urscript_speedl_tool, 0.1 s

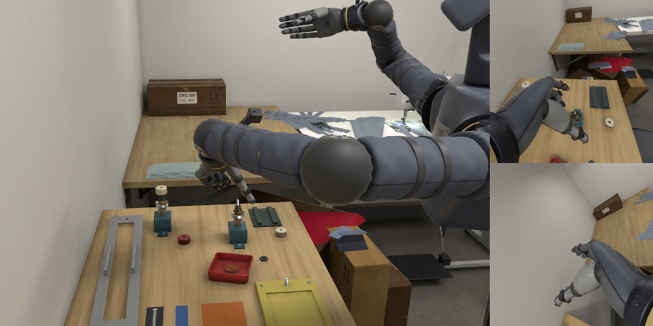R 118 84 1347, -96 17 -20, -20 4 98, 96, tips 15 -12 123, 21 106 124, 4 106 125, -13 107 122, -28 104 102. L -15 421 1021, 43 87 26, 52 0 -85, 71, tips 15 12 123, 15 -105 124, 6 -43 74, -10 -40 65, -21 -39 59. Base. Camera 545, 0 33 94, 100 -1 0

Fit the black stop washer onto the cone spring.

speedl(in_tool([0.000, 0.000, 0.000, 0.00, 0.00, 0.00]), a=5) # right
rq_move(0) # right
set_thumb([0.000, 0.000, 0.000]) # right
set_index([0.000, 0.000, 0.000]) # right
set_middle([0.000, 0.000, 0.000]) # right
set_ring([0.000, 0.000, 0.000]) # right
set_little([0.000, 0.000, 0.000]) # right
speedl(in_tool([0.011, 0.008, -0.026, 0.01, -0.08, 0.01]), a=5) # left
rq_move(89) # left
set_thumb([0.000, -0.073, 0.019]) # left
set_index([-0.001, 0.132, 0.021]) # left
set_middle([0.000, 0.000, 0.000]) # left
set_ring([0.000, 0.000, 0.000]) # left
set_little([0.000, 0.000, 0.000]) # left
set_base([0.000, 0.000, 0.00])
